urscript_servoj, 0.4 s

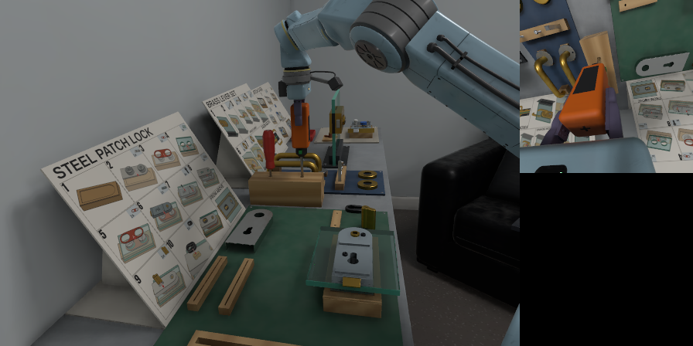R joints -19 51 -58 62 9 104 -92, 676 -62 219, 0 0 -100, -50 87 0, 41. Torso joints 507. Base. Camera 122 612 403, 68 -65 -34, -71 -70 -8
servoj([-0.3329, 0.8843, -1.0100, 1.0835, 0.1509, 1.8164, -1.6047])
rq_move(108)
set_torso([0.507])
set_base([0.000, 0.000, 0.0000])

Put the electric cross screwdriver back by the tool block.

servoj([-0.3498, 0.9046, -1.0008, 1.1514, 0.2069, 1.7183, -1.5826])
rq_move(142)
